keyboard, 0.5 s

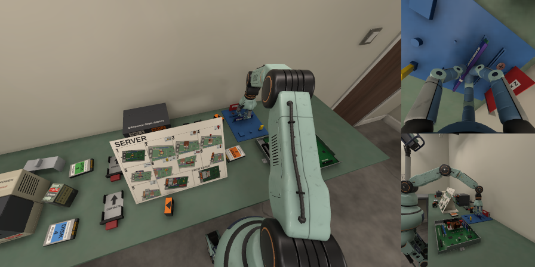R 262 658 643, 0 100 0, -28 0 96, 1, tips 0 -11 146, 6 5 145, -5 5 146. Base. Camera 695, 0 79 61, 100 0 0

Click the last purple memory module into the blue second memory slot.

> r3 z50 thumb 0 8 -10 index -7 -4 -16 middle 7 -4 -17
